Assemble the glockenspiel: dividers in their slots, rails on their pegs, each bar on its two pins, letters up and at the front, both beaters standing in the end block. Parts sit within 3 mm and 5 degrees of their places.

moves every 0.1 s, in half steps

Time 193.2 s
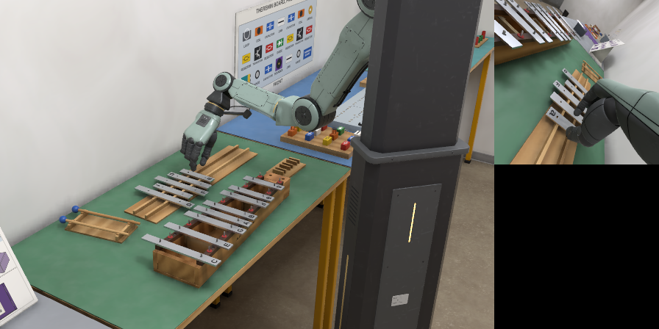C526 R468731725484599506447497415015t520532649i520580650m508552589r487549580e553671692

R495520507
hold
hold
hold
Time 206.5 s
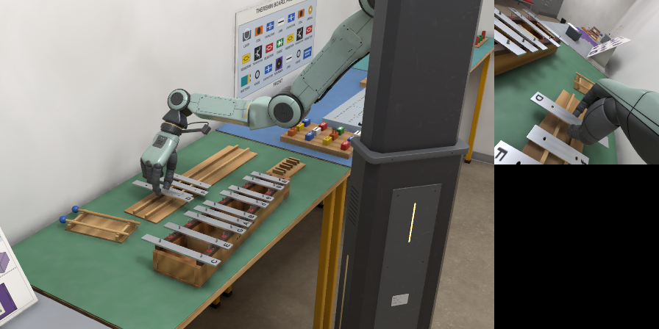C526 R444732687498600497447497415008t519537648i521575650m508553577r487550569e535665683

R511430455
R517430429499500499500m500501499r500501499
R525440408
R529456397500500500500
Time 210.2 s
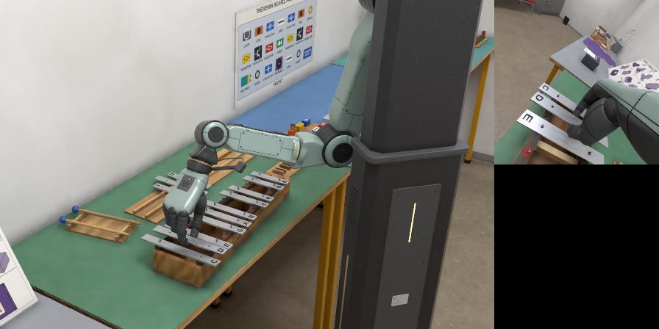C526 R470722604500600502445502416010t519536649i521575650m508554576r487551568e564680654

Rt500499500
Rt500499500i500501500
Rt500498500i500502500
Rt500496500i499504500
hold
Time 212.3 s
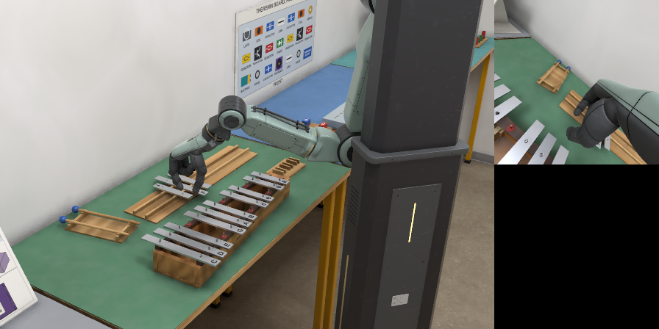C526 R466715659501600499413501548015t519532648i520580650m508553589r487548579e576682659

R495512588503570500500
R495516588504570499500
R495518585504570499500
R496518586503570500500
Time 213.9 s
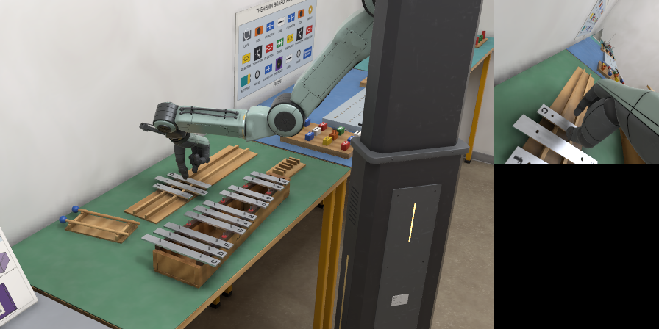C526 R463733717502600502553498585015t519532648i520580650m508553589r487548579e532666671

hold
hold
R499508499
R497514497501500501500
R497516497
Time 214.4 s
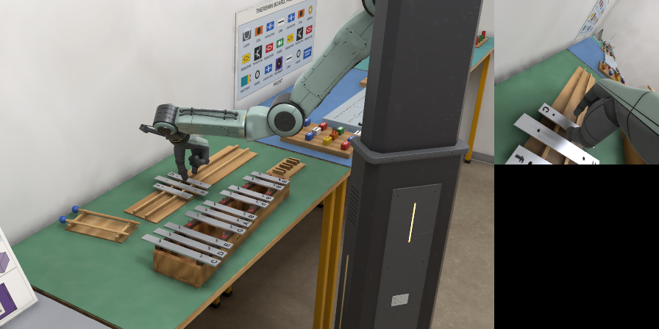C526 R462735717501600502553497585015t519532648i520580650m508553589r487548579e532666671

R499516499
R501514501
R504512504
R504510504
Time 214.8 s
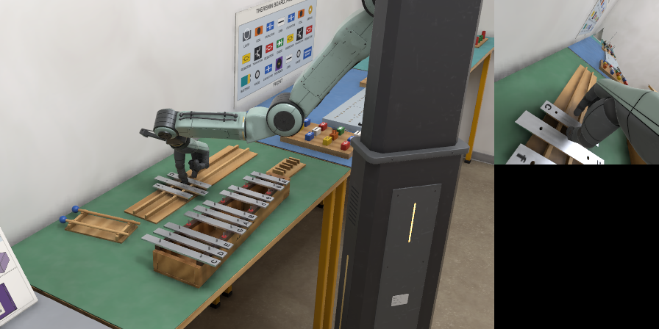C526 R462738717501600502553497585015t519532648i520580650m508553589r487548579e532666671

R503508503
hold
hold
hold
R501500501
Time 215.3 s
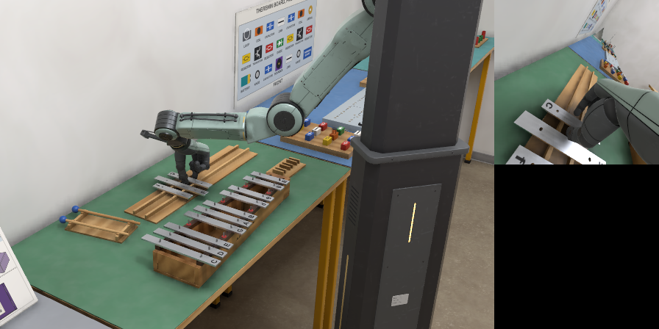C526 R463739718501600502553497585015t519532648i520580650m508553589r487548579e532666671

hold
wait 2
Rt500502500i500497500
Rt500503500i500496500
hold
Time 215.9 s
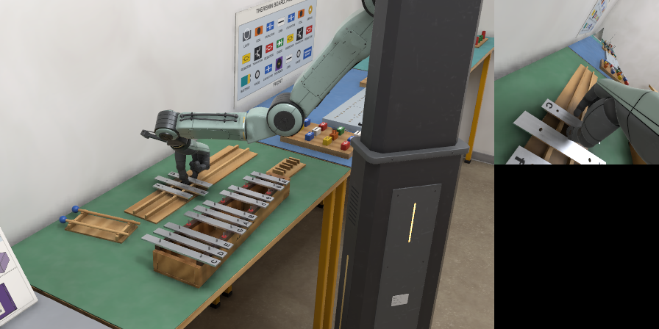C526 R463739718501600502553497585013t519534648i520578650m508553589r487548579e532666671

Rt500503500i500496500
Rt500503500i500496500
Rt500498500i501495500
Rt500501500i500497499
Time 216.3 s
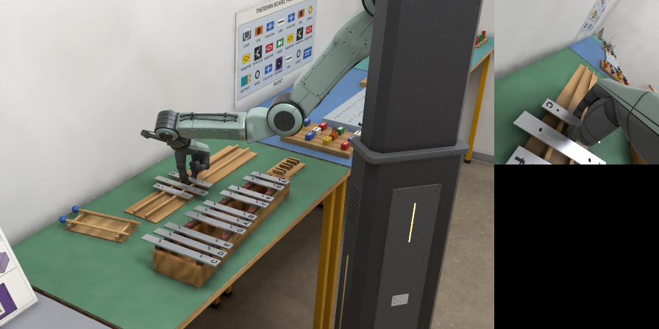C526 R463739718501600502553497585010t519535648i521575650m508553589r487548579e532666671

Rt501506499i501494498m500499498r500501497
Rt501511497i501493497m500500496r500500496
hold
Rt501511498i501492498m500500496r500500497
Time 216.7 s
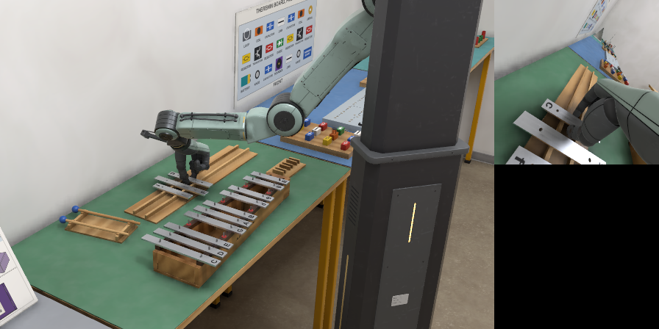C526 R463739718501600502553497585009t520536648i521575650m508553586r487548576e532666671

Rt501509498i501491498m500500496r500500497
Rr500500497
Rm500500496r500501497
Rm500500496r500501497
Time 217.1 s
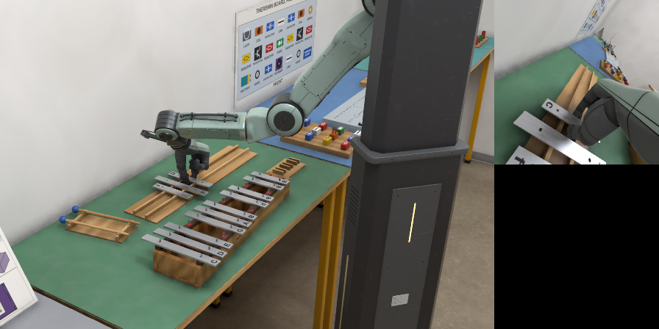C526 R463739718501600502553497585008t520536648i521575650m508553582r487549572e532666671

R500490500
R500470500m500500497r500501497
R502458493500490500500m500501497
R510458481500474500500
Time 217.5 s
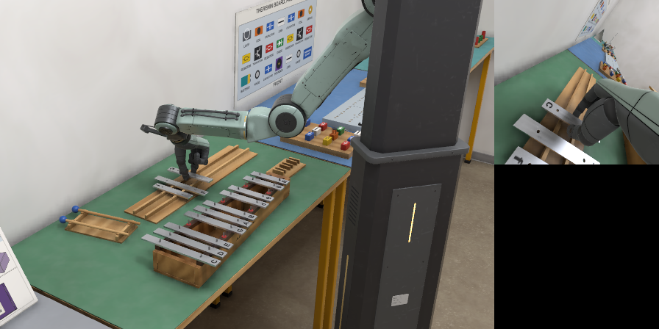C526 R463734717501600502550498586009t520536648i521575650m509553577r487550569e534667671

R517462471500462500500r500502498
R523468466500452500500
R525474462500446500500
R525476456500440500500
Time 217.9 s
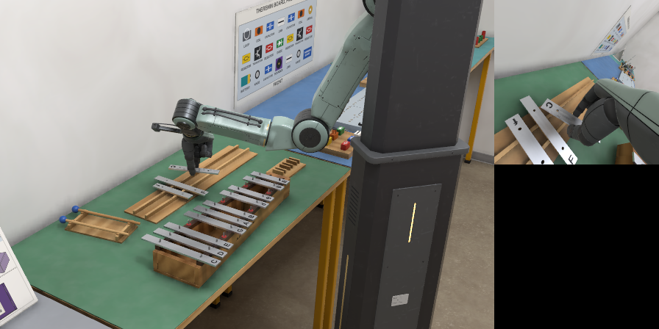C526 R467726710500600502518498598009t520536648i521575650m509554576r487552567e551676665

R527474452500434500500
R530476449500430500500
R530478449500428500500
R528478451500428500500
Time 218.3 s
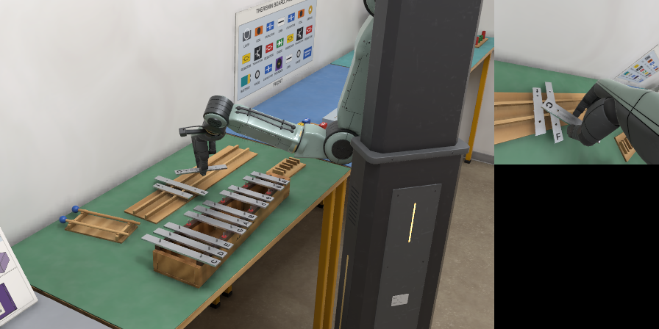C526 R473721699499600502466498594009t520536648i521575650m509554576r487552567e572681662

R528480451500430500500
R528482451500430500500
R527484449499428501500
R527486449497430500500
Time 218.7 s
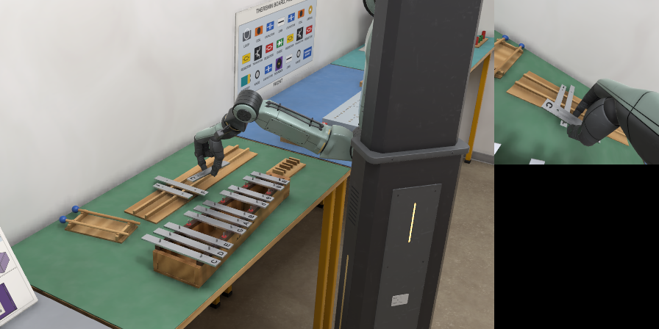C526 R479717688498600502422497562009t520536648i521575650m509554576r487552567e589683660

R527488452497432500500
R525492453499432501500
R525494453499432501500
R525494453497432500500
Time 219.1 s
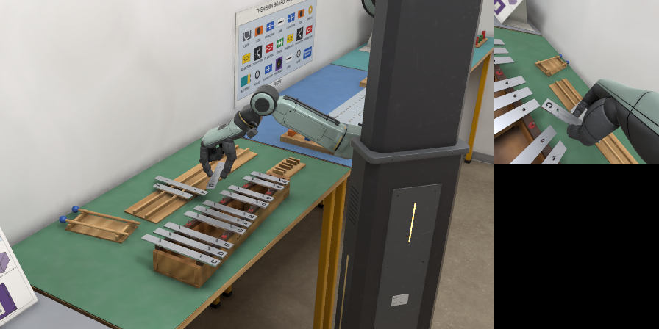C526 R485714677498600501401498515009t520537648i521575650m509554576r487552567e598682658

R527496452497430500500
R527498449500430500500
R527500449499430499500
R527504449497428500500
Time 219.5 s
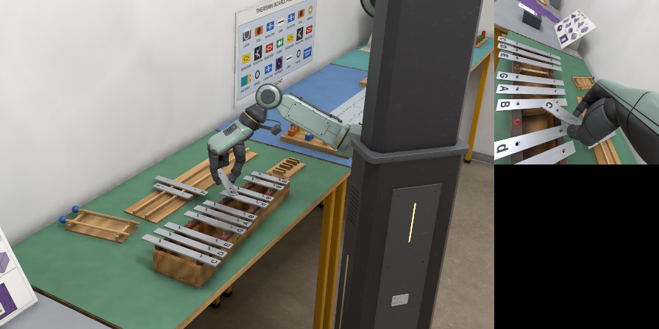C526 R492714666498600501407498462009t520537648i521575650m509554576r487552567e597682657

R528506451497428500500
R527510452497434497500
R524516458497442497500
R517520468499458499500
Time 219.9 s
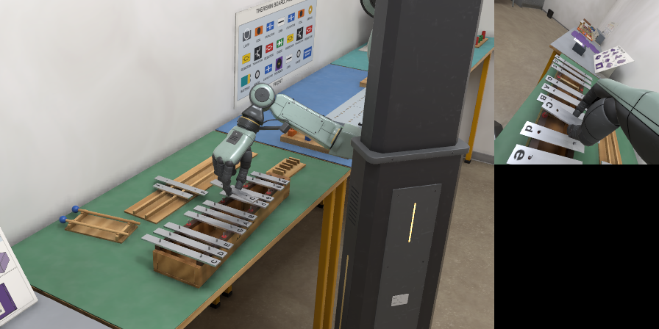C526 R498716656498600499437498422009t520537648i521575650m509554576r487552567e593682658

R511526482499476499500
R505520493497488500500
R501508499
R500502500499500499500
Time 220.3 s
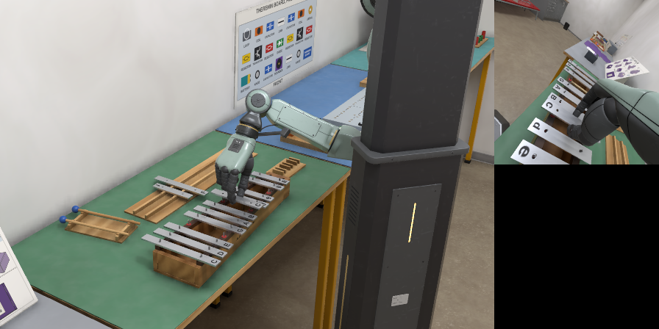C526 R499720653498600498447497416009t520537648i521575650m509554576r487552567e592682659

hold
hold
R500504500503500497500
R500506500504500496500
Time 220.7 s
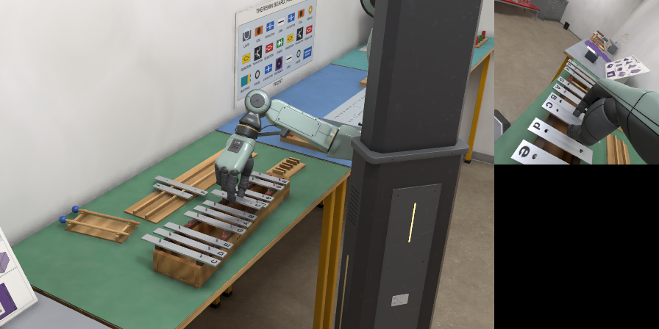C526 R499720653499600499446499416009t520537648i521575650m509554576r487552567e592683659

R500508500506500495500
R499508499506500495500
R499506499
R500504500
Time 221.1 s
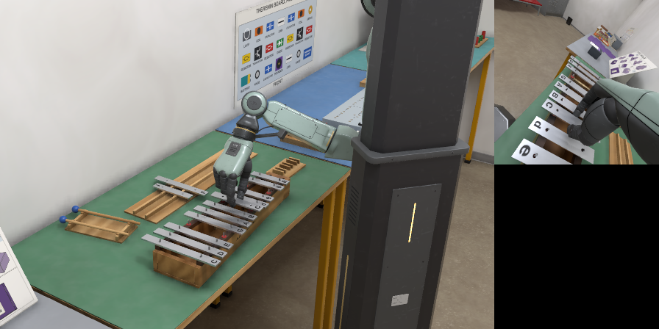C526 R499722653502600502446503416009t520537648i521575650m509554576r487552567e591683659

R501504501
hold
hold
hold
hold
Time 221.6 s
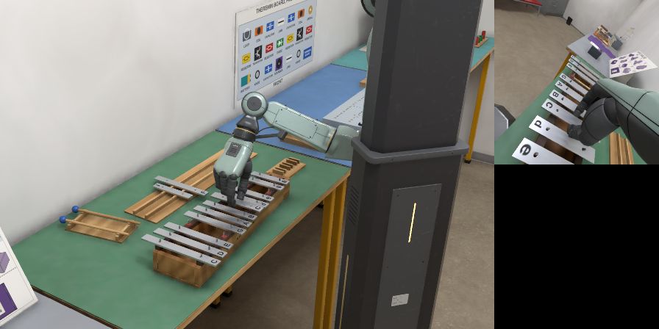C526 R499722654502600502446503416009t520536648i521575650m509554576r487552567e591683659

Rt501504499i501495499
R500500500501502499500t500501500i500500501
Rt500499500i500501500
hold
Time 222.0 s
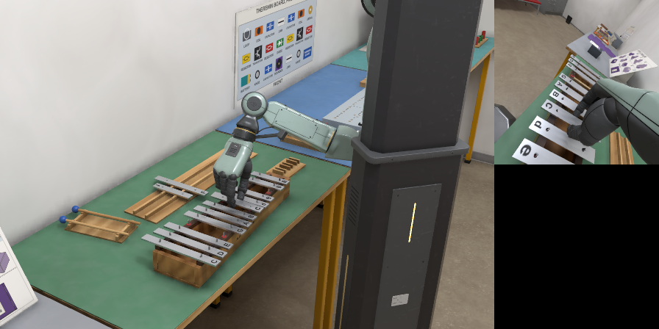C526 R499722654503600503446504416010t520536648i521576651m509554576r487552567e591683659

Rt500499500i500501499
Rt500498500i500501500
Rt500497500i499503500
Rt500496500
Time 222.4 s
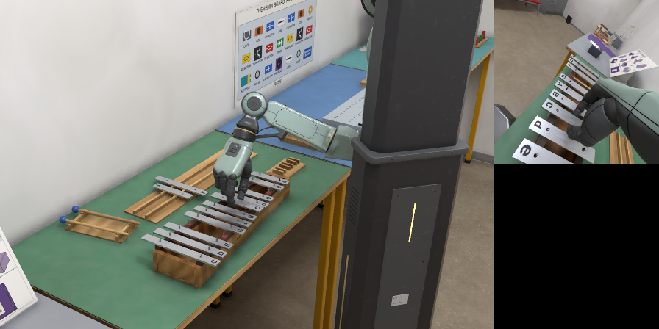C526 R499722654503600503446504416011t520535648i521577650m509554576r487552567e591683659

Ri499503500
R500488500t500496500
R499470501t500495500i499504500
R488462516499500501500t500498501i500502500m500500502r500499502
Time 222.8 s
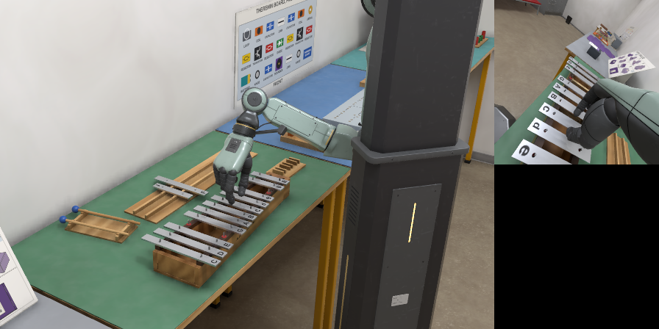C526 R499718654503600503446504416017t520531648i520580650m509554576r487552567e590683659

R471466536t500501501m500499507r500497507
R451478562497500503500r500497508
R436492581m499501506r500497508
R428502593497498503500i500499500m499502505r500499506
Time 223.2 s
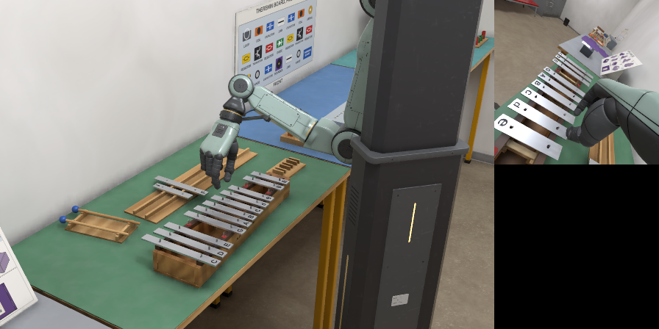C526 R487714669501600500446501416016t520532649i520581650m508554583r487548576e577682664

R427510599497498503500m499501504r500500504
R429522598
R431530594501500501500m500500502r500500501
R434536588500500503500m500499502r500500501
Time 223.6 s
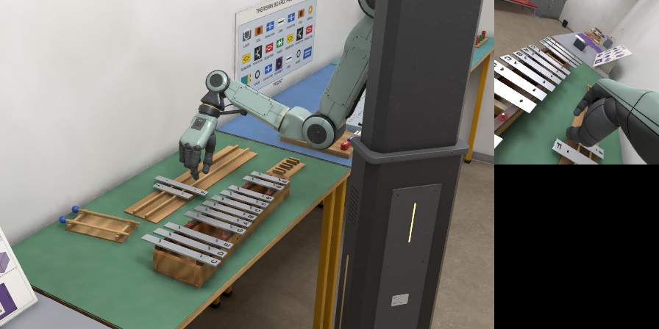C526 R471720690500600498447498415016t520532649i521580650m508554587r487548579e558677676

R440538580
R446538572
R451540562503500503500m500499501
R459540550m500499502
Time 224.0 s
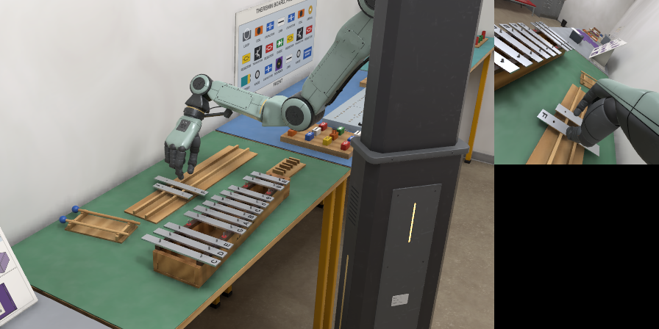C526 R459729705499600497447497415015t520532649i521580650m508553589r487549580e544669688

R476534530
R489526512m500500501
R497514503501500501500
hold
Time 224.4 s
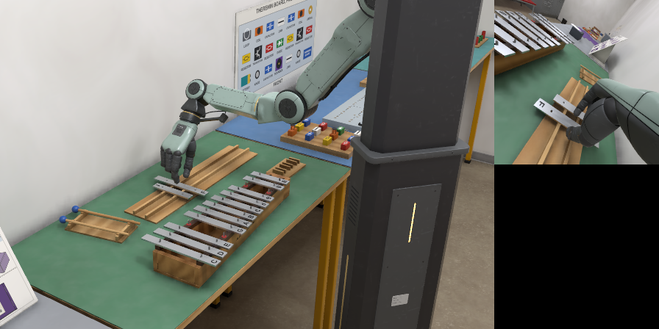C526 R456733708499600497447497415015t520532649i521580650m508552590r487549580e540665691

hold
hold
hold
R500510500
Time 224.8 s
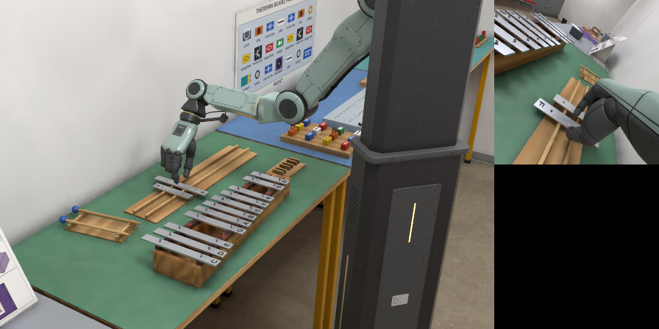C526 R456733708499600498447497415015t520532649i521580650m508552590r487549580e540666691

R500518500
R500518500
R500516500
R500516500
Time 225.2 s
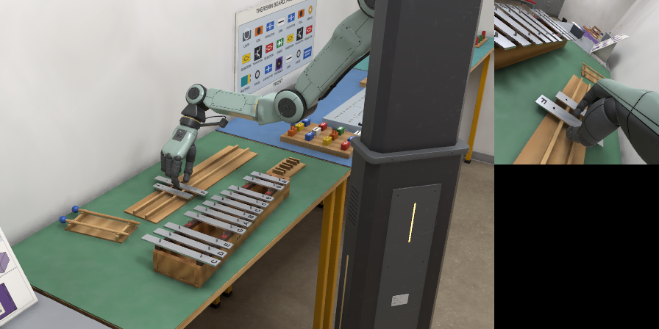C526 R456738708499600498447497415015t520532649i521580650m508552590r487549580e539665692

R500512500
R501510501
R501506501
R501504501
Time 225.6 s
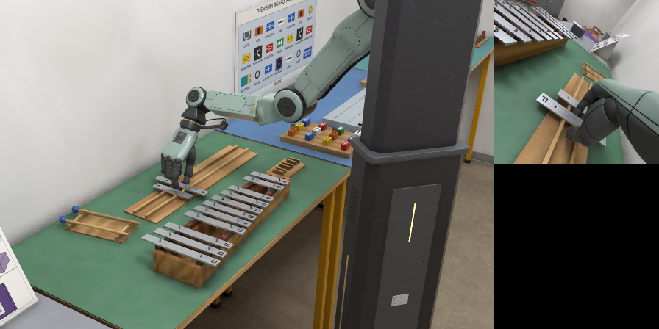C526 R456739708499600498447497415015t520532649i521580650m508552590r487549580e539665692

hold
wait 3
Rt500504500i500497500
Rt500506500i500496500
Ri500496500
